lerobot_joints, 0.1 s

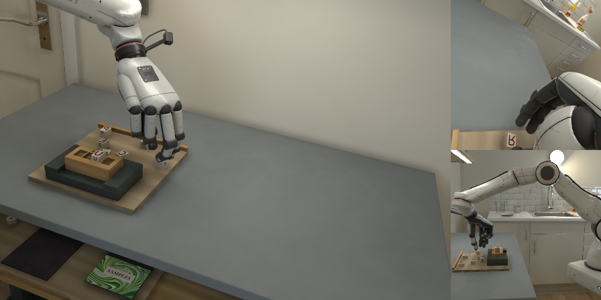R joints 37 43 71 -68 100 89, 482 -495 65, -4 -2 -100, -83 -56 4, 32, tips 21 40 177, 34 93 178, 9 93 178, -14 57 93, -31 55 84. Torso joints 482. Camera -332 -539 539, 86 -11 -50, -6 -99 10
{"j1.pos": 36.9, "j2.pos": 43.2, "j3.pos": 70.9, "j4.pos": -67.8, "j5.pos": 99.8, "j6.pos": 89.0, "grip.pos": 23, "thumb_x.pos": 21.5, "thumb_y.pos": 40.0, "thumb_z.pos": 176.7, "index_x.pos": 33.7, "index_y.pos": 92.7, "index_z.pos": 178.3, "middle_x.pos": 8.8, "middle_y.pos": 93.0, "middle_z.pos": 177.7, "ring_x.pos": -13.7, "ring_y.pos": 57.2, "ring_z.pos": 93.5, "little_x.pos": -30.5, "little_y.pos": 55.4, "little_z.pos": 84.1, "t1.pos": 481.8}

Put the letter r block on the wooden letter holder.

{"j1.pos": 36.9, "j2.pos": 43.8, "j3.pos": 71.1, "j4.pos": -67.5, "j5.pos": 99.0, "j6.pos": 89.8, "grip.pos": 23, "thumb_x.pos": 21.6, "thumb_y.pos": 40.1, "thumb_z.pos": 176.7, "index_x.pos": 33.6, "index_y.pos": 92.7, "index_z.pos": 178.2, "middle_x.pos": 8.8, "middle_y.pos": 93.1, "middle_z.pos": 177.7, "ring_x.pos": -13.8, "ring_y.pos": 57.3, "ring_z.pos": 93.7, "little_x.pos": -30.1, "little_y.pos": 55.5, "little_z.pos": 83.2, "t1.pos": 481.8}
